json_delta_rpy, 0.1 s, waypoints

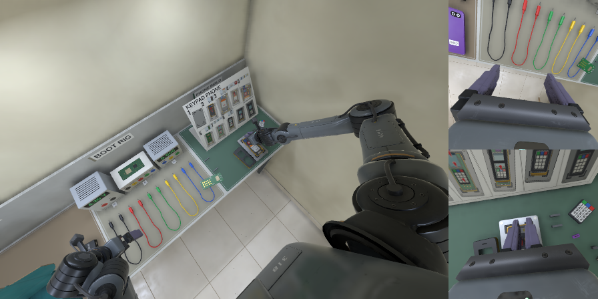R 475 -442 47, 59 -4 -80, 1 -100 6, 14. L 370 269 227, 12 -10 -99, 9 -99 11, 94. Base. Head -40 66. Camera 206 -38 890, 31 -26 -91, -64 -77 0

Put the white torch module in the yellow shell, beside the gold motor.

{"right": {"position": {"x": 0.3, "y": 0.0, "z": -3.0}, "rotation": {"roll": 0.0, "pitch": 0.0, "yaw": 0.1}, "grip": 0.13}, "left": {"position": {"x": -0.1, "y": 0.0, "z": 0.9}}, "base": {"forward": 0.0, "left": 0.1, "turn_left": 0.0}, "head": {"pan": 0.2, "tilt": 0.0}}
